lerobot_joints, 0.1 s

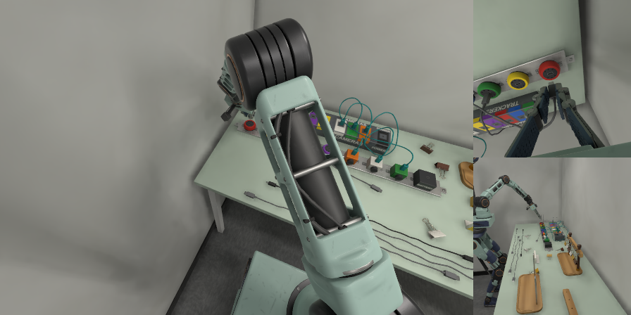R joints -49 52 -13 82 -26 27 70, 613 368 112, 51 -3 -86, 8 100 2, 15. Torso joints 359. Base. Camera -13 163 725, 53 22 -82, 38 -92 0
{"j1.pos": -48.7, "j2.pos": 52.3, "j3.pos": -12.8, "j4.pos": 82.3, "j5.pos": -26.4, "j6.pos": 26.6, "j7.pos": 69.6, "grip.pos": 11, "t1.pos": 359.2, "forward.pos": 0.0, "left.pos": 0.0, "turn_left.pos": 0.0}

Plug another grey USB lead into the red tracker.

{"j1.pos": -51.9, "j2.pos": 54.4, "j3.pos": -17.2, "j4.pos": 85.0, "j5.pos": -29.5, "j6.pos": 19.2, "j7.pos": 72.4, "grip.pos": 0, "t1.pos": 359.2, "forward.pos": 0.0, "left.pos": -0.1, "turn_left.pos": 0.0}
